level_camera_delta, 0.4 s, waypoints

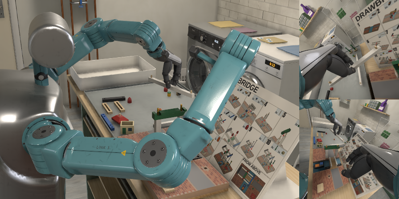R 150 380 880, -35 93 15, 39 0 92, 30, tips 15 24 124, 21 69 125, 4 69 125. L 83 467 1237, 2 100 -1, -72 0 -70, 8, tips 15 -33 124, 20 -55 126, 4 -56 125. Base. Camera 673, 0 39 92, 100 -1 0

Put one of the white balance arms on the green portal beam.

R500500500500500500499t500500500i500500500m500500500 L524474409500531499492t501483494i500512496m501505498 B500500500
